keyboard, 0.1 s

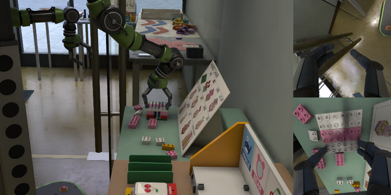R 60 607 1418, 2 100 1, 100 -2 -7, 77, tips 0 -48 146, 12 46 146, -12 46 146. L -306 470 1678, 49 85 21, -78 53 -34, 41, tips 0 29 145, 12 -28 147, -12 -28 147. Base. Camera 1436, 1 37 93, 100 -2 0

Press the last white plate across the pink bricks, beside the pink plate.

R> r5 middle 0 -1 1
